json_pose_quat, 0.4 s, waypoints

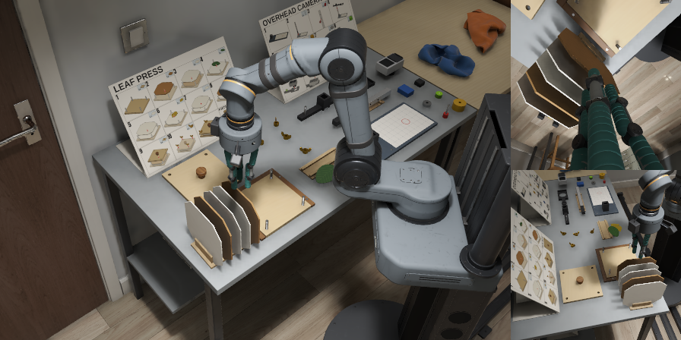R 496 -40 1013, 1 -1 -100, -74 -68 0, 24. Base. Camera 376 953 2057, 6 -70 -71, -100 -9 1
{"arm": {"position": [0.496, -0.040, 1.013], "rotation": [0.002, 0.916, -0.401, 0.005], "gripper": 0.024}, "base": [0.000, 0.000, 0.000]}

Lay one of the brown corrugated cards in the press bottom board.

{"arm": {"position": [0.494, -0.040, 0.970], "rotation": [0.000, 0.918, -0.397, -0.001]}}
